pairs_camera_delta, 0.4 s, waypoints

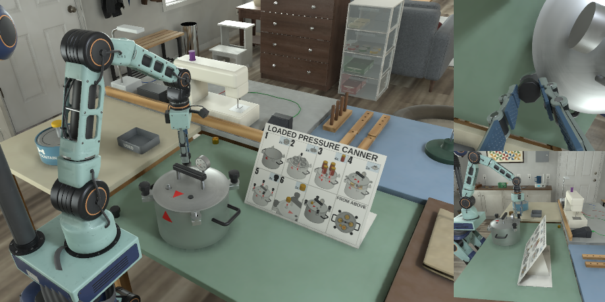R -144 9 1385, 4 85 53, 0 53 -85, 34. Base. Camera 1692, -4 -85 -53

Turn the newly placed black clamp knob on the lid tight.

position x=-1 y=-1 z=+2 rotation rx=+2.1 ry=+42.1 rz=+26.8 grip=-10 | base forward=+0 left=+0 turn_left=+0.0
